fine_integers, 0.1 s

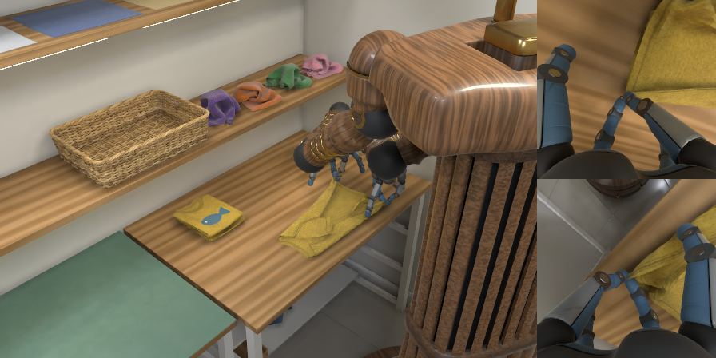R 546 -95 36, 0 0 -100, 88 47 0, 0, tips 0 -8 180, 116 0 177, 0 10 179, -115 0 177. L 749 16 44, 0 0 -100, -100 -5 0, 0, tips 0 6 182, 116 0 177, 2 -12 182, -115 0 177. Base. Camera -841 788 1196, 80 -24 -55, -31 -95 -3
54590,-9475,3627,16113,26961,-12,0,0,-847,18020,11566,2,17675,-25,972,17885,-11531,2,17726,74933,1551,4437,22779,-21612,38,0,0,588,18160,11618,4,17652,150,-1215,18237,-11508,2,17706,0,0,0

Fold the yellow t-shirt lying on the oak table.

53111,-10370,3968,16118,26983,-48,0,0,2624,15376,11530,3,17691,-25,-3493,14066,-11609,2,17682,74952,1551,4411,22784,-21607,38,0,0,-3156,15399,11615,4,17641,4,3943,13841,-11512,2,17701,-1,-27,-2
